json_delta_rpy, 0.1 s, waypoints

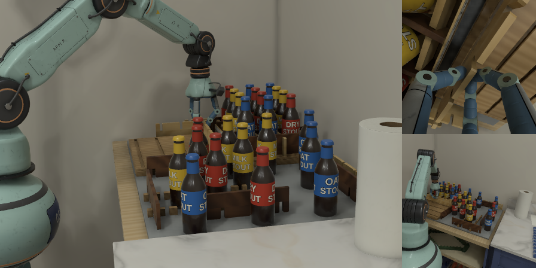R 536 298 99, 2 -1 -100, -100 0 -2, 3, tips 0 -12 145, 5 6 143, -5 6 143. Base. Camera 229 -1381 511, 17 95 -25, 98 -18 -3

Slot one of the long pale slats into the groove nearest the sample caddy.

{"arm": {"position": {"x": -0.3, "y": 0.6, "z": -14.2}, "rotation": {"roll": 0.4, "pitch": -0.9, "yaw": 0.4}, "grip": 0.12, "thumb": {"thumb_x": 0.0, "thumb_y": 22.7, "thumb_z": -14.2}, "index": {"index_x": -22.1, "index_y": -15.5, "index_z": -19.2}, "middle": {"middle_x": 22.1, "middle_y": -15.4, "middle_z": -19.2}}, "base": {"forward": 0.0, "left": -0.3, "turn_left": 0.0}}
